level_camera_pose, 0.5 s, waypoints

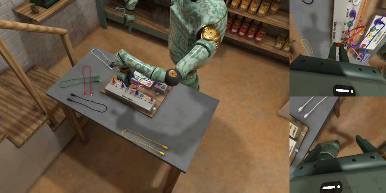R -130 996 1347, -20 98 -6, -32 -1 95, 110. L -99 1026 826, 9 99 -9, 59 2 81, 11. Base. Camera 1195, 0 81 58, 100 0 0
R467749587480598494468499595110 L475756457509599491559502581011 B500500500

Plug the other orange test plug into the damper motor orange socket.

R467749587481598495468499595110 L473759494469595507525501597000
